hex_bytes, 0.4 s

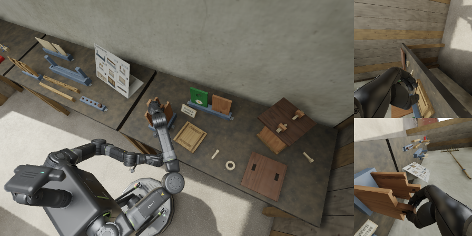R -233 989 578, 32 71 63, -89 0 46, 10, tips 15 31 124, 24 57 125, 7 57 125, -10 41 57, -21 40 52. L -237 1159 324, 46 64 61, -80 0 61, 14, tips 15 -32 124, 23 -61 125, 6 -61 125, -10 -41 66, -21 -39 60. Base. Camera 1251, -12 89 45, 99 13 0

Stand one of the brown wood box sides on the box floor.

69D7E358B80B804808FFF80E80A7FC8008008008008008007F480B7F87FC80C7F3800800800800800800D98800800800800800800800800800800800800800800800800800800
